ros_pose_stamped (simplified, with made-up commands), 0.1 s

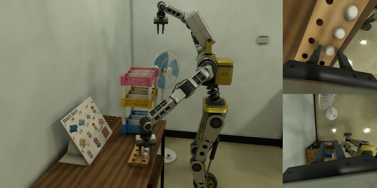R 409 -316 642, 4 -20 -98, -98 -19 0, 27. L 392 565 37, 4 -15 -99, -96 -27 0, 48. Base. Camera 168 1943 867, 17 -93 -32, -98 -17 -1
right_pose: {position: {x: 0.4090, y: -0.3163, z: 0.6424}, orientation: {x: 0.769, y: -0.631, z: 0.080, w: 0.063}}
right_gripper: {position: 0.0270}
left_pose: {position: {x: 0.3924, y: 0.5648, z: 0.0373}, orientation: {x: 0.793, y: -0.604, z: 0.064, w: 0.048}}
left_gripper: {position: 0.0482}
base: {forward: 0.0000, left: 0.0000, turn_left: 0.000}

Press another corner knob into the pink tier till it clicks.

left_pose: {position: {x: 0.3916, y: 0.5652, z: 0.0373}, orientation: {x: 0.793, y: -0.604, z: 0.063, w: 0.048}}
left_gripper: {position: 0.0082}
base: {forward: 0.0000, left: 0.0001, turn_left: 0.000}
